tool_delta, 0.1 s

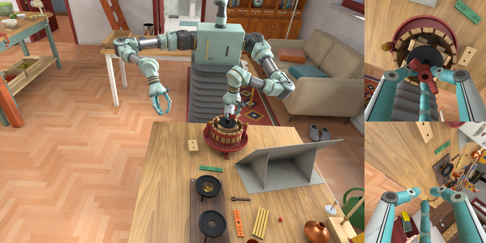R -81 682 963, 30 77 -57, 36 -64 -68, 24, tips 0 -20 146, 17 10 146, -17 10 147. L 280 732 1020, 0 100 -2, -60 -2 -80, 21, tips 0 19 145, 17 -10 145, -13 -9 145. Base. Camera 940, 2 61 79, 100 -3 0

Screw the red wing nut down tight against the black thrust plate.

R500500500500500500501t500500500i500500500m500500500 L502498501499499568485t501472483i472521477m529516478 B500500500
